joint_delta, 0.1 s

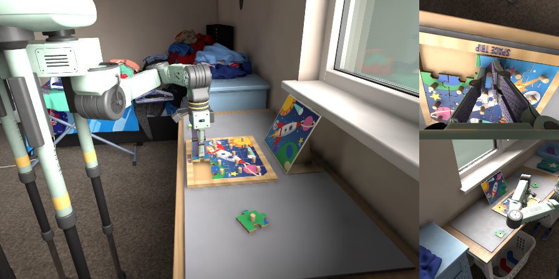R joints -70 91 78 143 80 97 98, 517 -7 50, 0 0 -100, -14 99 0, 9. Torso joints 555. Base. Camera 472 -826 452, 9 91 -41, 99 -11 -3

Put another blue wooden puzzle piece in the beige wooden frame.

R499497509502509497497498 B500500500
